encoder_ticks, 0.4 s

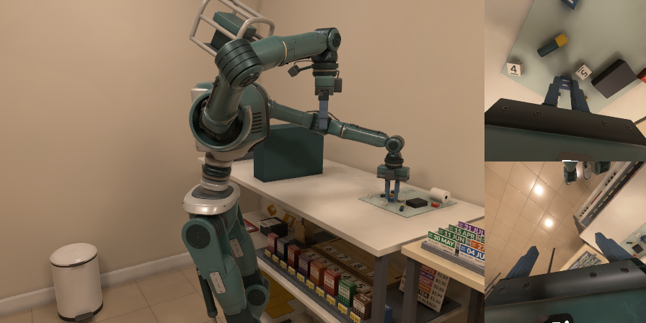R joints 147 55 -116 115 -53 98 -124, 343 -237 397, 0 0 -100, 0 100 0, 110. L joints 70 22 -78 42 75 -79 -94, 614 243 31, 1 -1 -100, 91 -41 1, 21. Torso joints 470. Base. Camera 343 -1345 562, -19 95 -24, 98 20 -2
3720,2672,729,3361,1447,3160,633,110,2849,2297,1157,2527,2904,1152,974,21,470,0,0,2048

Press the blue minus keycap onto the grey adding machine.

3721,2671,729,3361,1447,3160,635,110,2890,2428,1190,2742,2912,1047,1114,12,470,0,0,2048
